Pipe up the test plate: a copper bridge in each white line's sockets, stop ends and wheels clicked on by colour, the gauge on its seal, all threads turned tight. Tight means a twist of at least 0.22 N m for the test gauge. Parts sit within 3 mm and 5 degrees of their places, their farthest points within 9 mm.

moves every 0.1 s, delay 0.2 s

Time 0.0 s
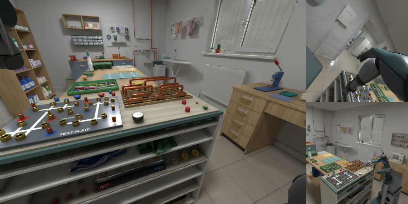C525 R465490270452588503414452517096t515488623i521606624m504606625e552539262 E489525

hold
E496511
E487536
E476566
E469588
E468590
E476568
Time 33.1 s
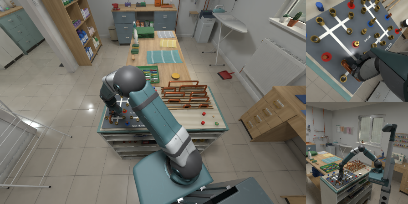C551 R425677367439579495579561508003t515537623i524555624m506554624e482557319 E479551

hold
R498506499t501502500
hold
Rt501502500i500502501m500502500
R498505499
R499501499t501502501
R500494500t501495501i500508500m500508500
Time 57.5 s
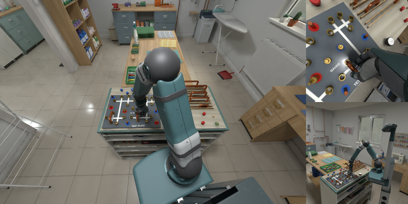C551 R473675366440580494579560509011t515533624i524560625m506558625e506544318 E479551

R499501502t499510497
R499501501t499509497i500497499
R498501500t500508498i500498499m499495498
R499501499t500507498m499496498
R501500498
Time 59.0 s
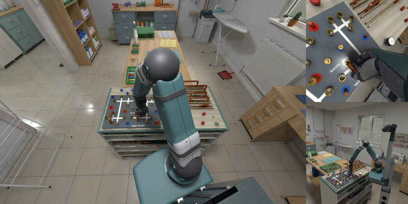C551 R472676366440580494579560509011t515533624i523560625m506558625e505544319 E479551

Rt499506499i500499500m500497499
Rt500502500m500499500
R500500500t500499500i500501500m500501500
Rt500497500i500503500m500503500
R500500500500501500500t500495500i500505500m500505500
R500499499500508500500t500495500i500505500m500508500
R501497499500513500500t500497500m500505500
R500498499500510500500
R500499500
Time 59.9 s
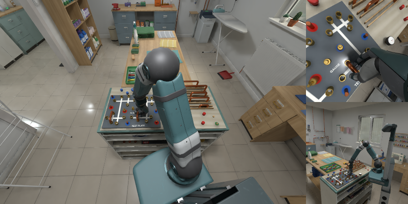C551 R473676366440580497580560505021t515528625i523565625m507564626e505544319 E479551

hold
Rt500507500i500495500m499494500
hold
Ri500495500
Rt501505499m500497499
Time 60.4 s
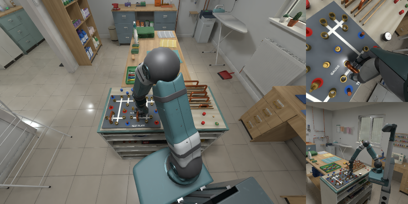C551 R473676366440580502580560498022t515528625i523565625m507565626e505544318 E479551

Rt501508497i500497499m500496498
Rt501509497m500495498
Rt501507498m500496498
Rt500508498i499496499m500495498
Rt501509498
hold
Rt501508498
Rt500506498i500497499m500496499
Rt500505498i500498499m500497499
Rt500504499
R500500500501498500500t500503499i500499500
R499499499502497501500t501506499i500498500
R500499499
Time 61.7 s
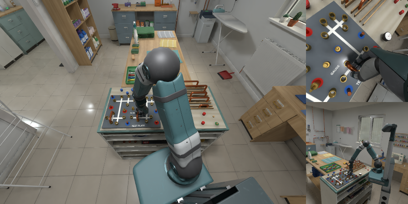C551 R473676366440580502580560498012t515534624i524561625m507561626e505544318 E479551

R501500499i499497499
Rt500504499i499498499
R501501500t500504499
R501501501m499498499
R500501501t500503499i500499500
R499501500
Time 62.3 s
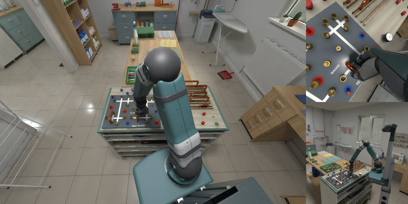C551 R473676366439579502579561501012t516534625i523561625m507560625e506543318 E479551

R498500499500499500500
R499500498t500505499
R501501498500500500500t500506498i500498499
R502501499m500497499
R502501500
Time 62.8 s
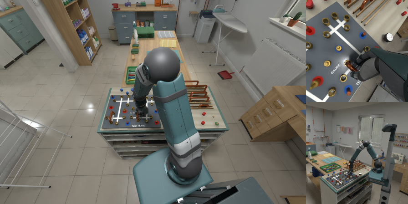C551 R472676366439579501579561502012t516533625i524561625m506560625e505543318 E479551

R501501501t500509497i500497499m500497499
R500501502t500513496i499496499m500496498
R499501501t500514496i499495499m500495498
R499501499
R500501499
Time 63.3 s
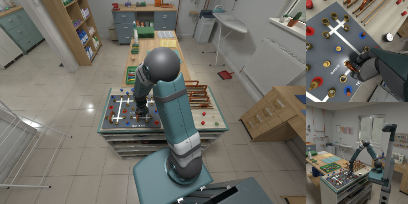C551 R473676366439579501579561501011t515534624i524560625m506560625e505544318 E479551

Rt500512496
Rt500510497i499496499m500496499
Rt500509498i500497499m500497499
Rt500507498
R499500500500498500500t500507498i500498499m500498499
R499499500500497500500t499506498
R499499500500497500500t499505499i499498500m499499500
Rt499506498i499497499m499497499
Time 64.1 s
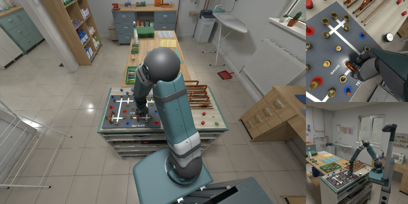C551 R473676366439579501579561502011t516534624i524560625m507560625e505544318 E479551

Rt499505499m500498499
Rt499504499i500498499
hold
R499501500
Rt500505498
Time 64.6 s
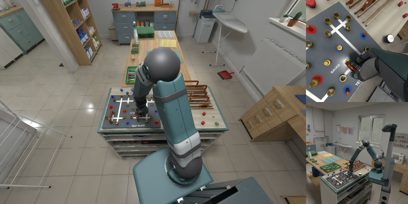C551 R472676366439579499579561504012t515534624i524561625m507560625e505543318 E479551

R500501499
R501501500t500507498i500497499m499497499
Rt500510497i499496499m499496499
Rt500515495i499494498m499494498
R500501500t501516495i499493498m500494498
R499501500t501515495i499494498
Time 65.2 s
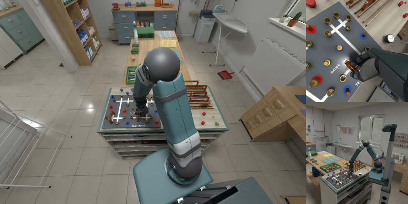C551 R472676366439579499579561504011t515534624i524560625m506560625e505544318 E479551

hold
R499501499t501513496m500495498
R500502499i499495498
Rt500512497i499495499
R500502500m499496499
hold
Rt500510497i500496499m499497499
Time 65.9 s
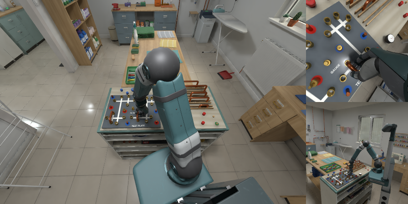C551 R472676366439579499579561504010t516534624i523560625m507559625e505544318 E479551

Rt500508498i500498499m500498499
Rt499506498m500499499
Rt499504499i500499500m501500500
R499500499i500499500
R499499498t500506498m500499500
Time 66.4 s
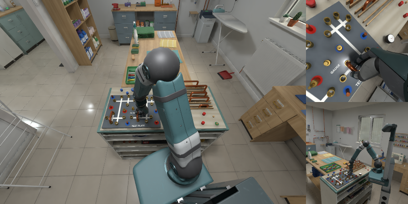C551 R472677366439579499579561504011t515534624i524560625m506560625e505544318 E479551

hold
R499500500t499504499
Ri499498499
R499500501t500506499i499497499m500497499
R500500502t500506498
R501501502
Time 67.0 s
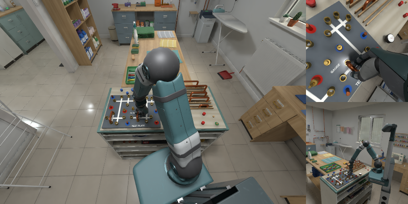C551 R472676366439579499579561504012t515534624i524561625m507561626e505544318 E479551

R502501501
R502500500t501504499i500498499m499498499
R501500499t501506499
R501500498t501507498i500497499m500497499
R500500498m500497499
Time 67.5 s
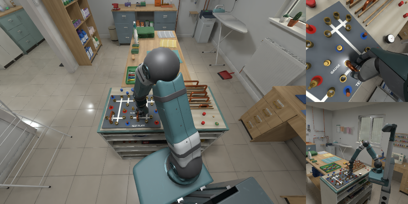C551 R473677366439579499579561504012t515534624i524561625m506560625e505544318 E479551

R499500498t500508498
R498501499t500508498i499496499m499496499
R498501500t500509497m499496498
R499501501i499495499m500495498
R499501502t501508498
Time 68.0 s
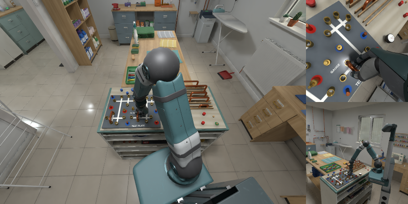C551 R472677365439579499579561504011t515535624i524560625m506560626e505544318 E479551

R500501502
R501500502t501509498
R502500501t501508498i500497499m499497499
R502500500t501507498m499498499
R502500499t501505498i500498499m500499499
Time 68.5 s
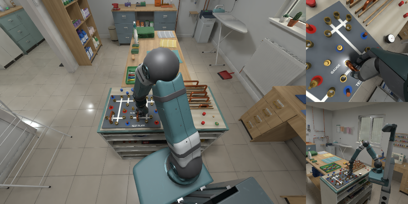C551 R472677366439579499579561504010t515534624i523560625m507560625e505544319 E479551

R501500498t501504499i500499500m500499500
R500501499t500503499
R499501500t500506498i499497499m500497499
hold
hold
Rt500508498i500496499m500497499
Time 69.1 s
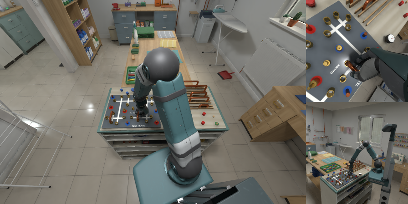C551 R473677366439579499579561504011t515534624i524561626m506560626e505544319 E479551

Rt501510497i500495498m499495498
Rt501508498i500496499m500496499
Rt500502500i499499500m500499500
Rt500499500i499502500m500501500
Rt500497500i499504500m500504500
Rt500496500i500505500m500505500
R500499500499501500500i500503500
R500497500499503499500t500497500m500503500
R500496501499503499500
R501497500499503499500t500498500i501501500
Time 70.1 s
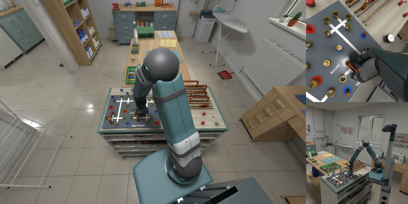C551 R472677366439579499579561503020t515530624i523565625m507565626e505544319 E479551

R501498500
hold
R500500500500500500500
Rt500505500i500496500m500494500
hold
Ri500495500
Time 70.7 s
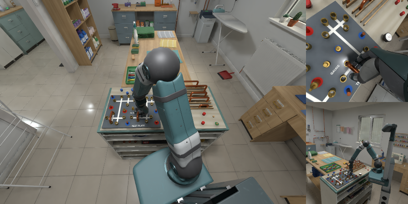C551 R473676366440580501580560499023t515528624i524566625m507566626e505544318 E479551

Rt500502499i499499499m500498498
Rt501511496i499495498m499494496
Rt502519493i498491497m499490495
Rt503526489i498487496m499486494
R500499500t504529486i498485494m499484492
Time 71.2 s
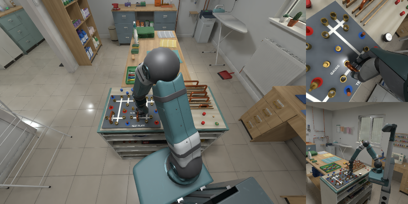C551 R473676366440580500580560499010t515536623i523561625m506561624e505544318 E479551

Ri498486494
Rt503527488m499484493
Rt503524490i498487496m499486494
Rt503521491i498488496m499487494
Rt502519492i498490496m499489495
Rt502515494i498492497m499490496
Rt501513496i499493498m499492497
Rt501512496
Rt501512496
R499500500t501512496i499494498
Rt501511496
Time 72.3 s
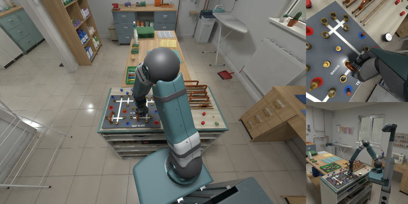C551 R473676366440580500580560499010t515536623i523560625m507561625e505544318 E479551

R499500501
R499500500
Rt501512496
R499500499t502514496i499493498
R499500500t502514495
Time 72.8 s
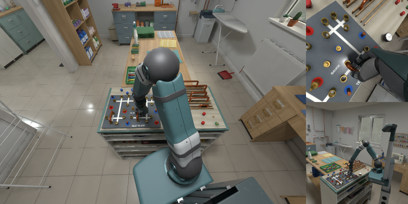C551 R472676366440580500580560499010t515535623i523560625m507560625e505544318 E479551

hold
R499501501t501513496i499494498
Rt501512496
R500501500t501511496i499495498m499493497
hold
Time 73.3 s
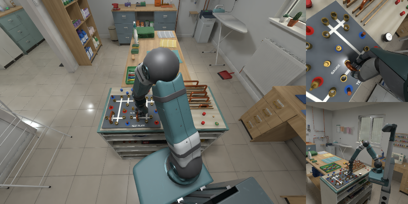C551 R472676366440580500580560499010t515536624i523560625m507560625e505544318 E479551

R500501499m499494498
Rt502513495m500493497
R500501500t502515495i499494498m500492497
Rt502516494i499493498
R501502500t502517494m499492497
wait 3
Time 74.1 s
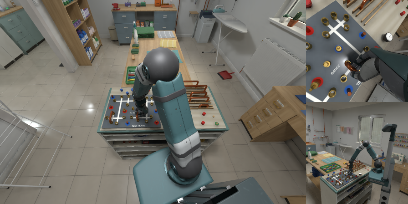C551 R472676366440580501580560499010t515535623i523559625m507559625e505544319 E479551

Rt501515495i499494498m500493497
hold
R501501500i499495498
Rt501514495m499494497
R501502499
hold
R501502499t501516494
R501502500t502518493i500494498m500493497
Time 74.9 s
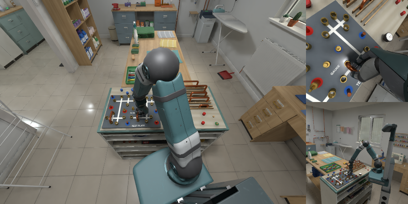C551 R473677366440580501580560499010t515534624i523559624m506559624e505544319 E479551

Rt502519493
R500502499i499493498m499492497
R500502500
R500502500
Rt501517494m500493497
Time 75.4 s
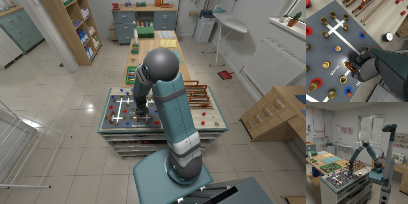C551 R473677366440580501580560499010t515535623i524559625m506559625e505544319 E479551

hold
Rt501515495i499494498
Ri499495498m500494498
Rt501514495
hold
R500502499
R500503499t501515495
R500504498
R501504499
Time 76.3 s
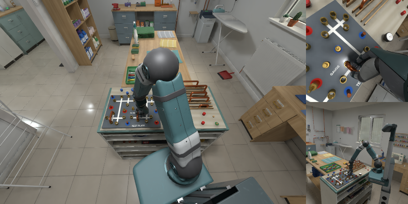C551 R473677366440580501580560499010t515534623i523559624m507559625e505544319 E479551

R501504499
R500504500
hold
R499503499
R499504499
hold
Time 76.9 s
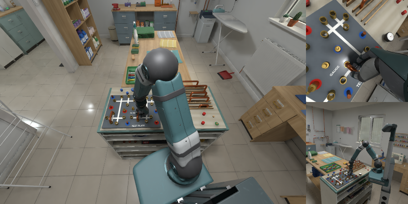C551 R473678366440580501580560499010t515534624i523559624m507559625e504545320 E479551

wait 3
R499505499
hold
hold
Rt500517494
hold
Rt501518494
hold
Rt500514496i500496499m499495498
R499503499t500505499i500499500m500498500
R499501499t500499500i500501500m500501500
R500500499t500497500i500503500m500503500
R501499499t500496500i500505500m500505500
R503496499t500494500i500507501m500508500
R506492500t500496500i500505501
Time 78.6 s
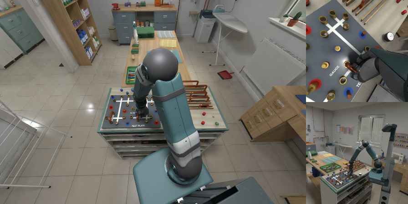C551 R473678366440580501580560499014t515531624i523560624m507560625e505545320 E479551

R511486501500502500500
R519481502500505500500i500501500
R536486504500512500500
R551493506500518500500t500498500i500502500m500501500
R559499508500522500500
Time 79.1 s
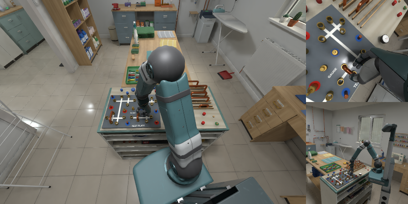C551 R478673366440580503580560497026t515526624i523567625m507568625e509541316 E479551

R563501509500525500500
R564501509500526500500
R565502509500526500500
R565502509500525500500
R564502509500525500500
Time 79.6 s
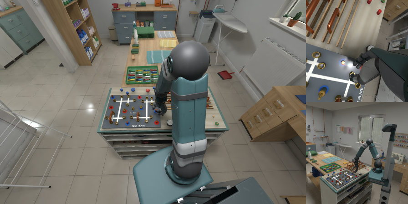C551 R506671370444580524574560469029t515525624i523569625m507569625e523538315 E479551

R564502510500525500500
R564502510500525500500
R564502510500524500500
R564502510500523500500
R564502511500523500500
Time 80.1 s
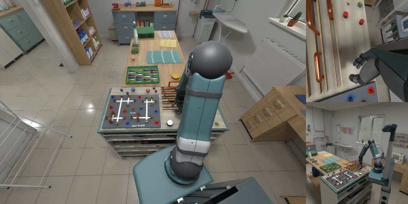C551 R544672376463580547550560437029t515525624i523569625m507569625e537540317 E479551

R565502511500522500500
R565502511500521500500
R564503511501520500500
R558504511501517500500
R551505509501515500500
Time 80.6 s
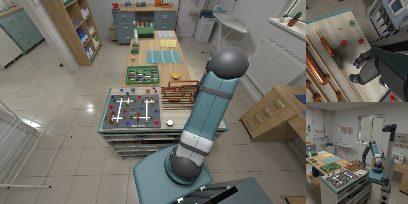C551 R575673380482580557524560423029t515525624i523569625m507569625e552546321 E479551

R538505507500511500500
R526505505500508500500
R514505503
R506505501501502499500
hold
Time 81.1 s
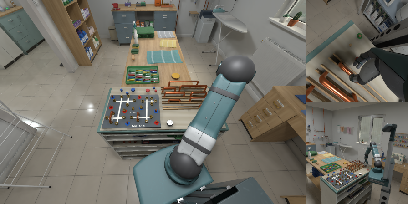C551 R602675385497580560503560420029t515525624i523569625m507569625e564554325 E479551

hold
R500500500500500500500
hold
hold
R499502502
R499505504
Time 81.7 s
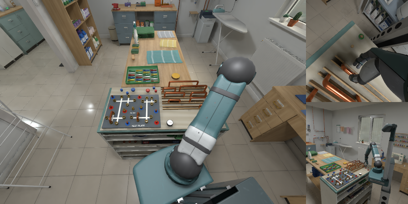C551 R605676385500580560501560420029t515525624i523569625m507569625e565555325 E479551

R500508506
R500510507
R500509507
R499509506t500505500i500496500m500495500
R500506505t500510500m500491500
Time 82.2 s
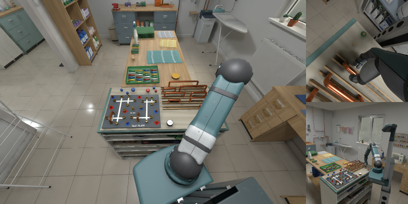C551 R605680388500580560501560420029t515525624i523569625m507569625e566557328 E479551

R500503503t500504500i500495500m500496500
R500501501t500503500i500495500m500495500
Rt500503500i500495500
Rt500503500
Rt501504499i500497499m499498499
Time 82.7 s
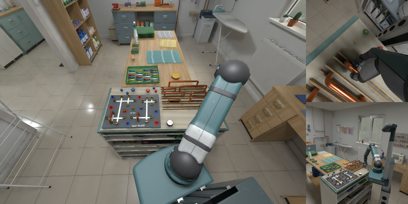C551 R605682390500580560501560420015t515531624i523562625m507561625e566560330 E479551

Rt502515494i499493497m499492496
Rt503524490i498489495m499488494
R500499500t502520492i498490496m499490495
R500494500t502520492i498489496m499489495
R500488500t502521492
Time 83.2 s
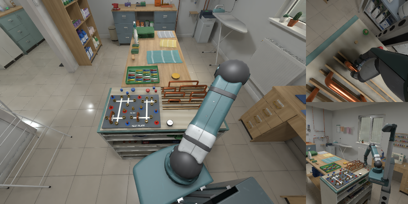C551 R605682390500580560501560420009t515535623i523559624m506559624e566560330 E479551

R500482500500497500500
R500477500500492500500t502520492
R500472500500484500500t502518493i499490497m500490496
R499470500500476500500m500491496
R494472502500469500500t501517494i499491497
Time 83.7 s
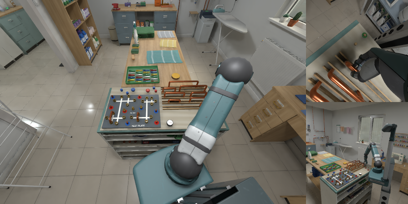C551 R605674390495580560507560421009t515535623i523559625m506559624e565556327 E479551

R488476504500465500500t501515495m499491496
R481482505500464500500t501514496i499492498m499492497
R476488506500463500500t501513496i499493498
R472493506500463500500t501513496i499494498m500494498
R470497507500463500500t500511497i499495498
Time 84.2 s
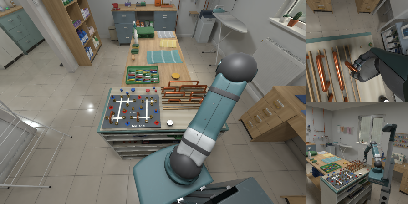C551 R599662391465580549547560435010t515534624i523559625m506559625e561550322 E479551

R468500508500463500500t500509497i499496498m500495498
R467501508500463500500t500508498m500496498
R466502508500463500500t500507498i500497499
R465502508500463500500t500509497i500496499m500495498
R465501508500464500500t501510497
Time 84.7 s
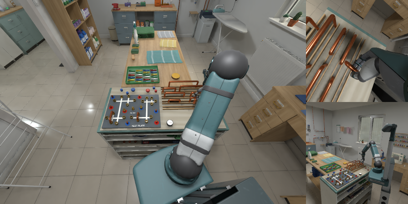C551 R580660394441580512578560485011t515534624i523559625m507559625e555549324 E479551

R465501508500464500500t501511497i499494499m499493498
R465502508500463500500
R465502507500463500500i499494498
R465502507500463500500t500509497i499495498m500495497
R465501507500464500500t500507498i500497499m500496498
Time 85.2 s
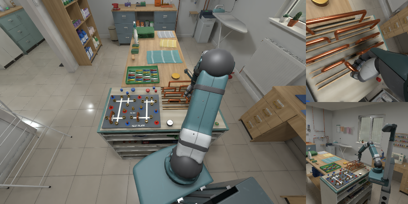C551 R561662396447580471570560538010t515534624i524559625m506559625e548550329 E479551

R465501507500464500500t500505499i500498500m500497499
R464502506500463500500
R464502506500463500500i499498499
R464502505500464500500t500504499m500497499
R464501505500464500500t500503499i500499499m500498499
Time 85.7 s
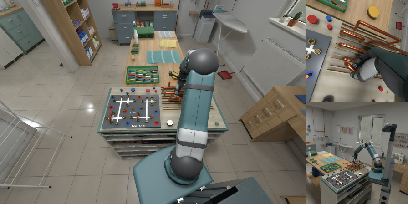C551 R543663399477580444530560574011t515533624i524559626m506559626e539552333 E479551

R464502504500464500500t500502499
R464502504500463500500i500499500
R465501503500463500500t500505499i500498500m500497499
R465502502500464500500t501509498i499496499m500496498
R465502502500464500500t501510497m499495497
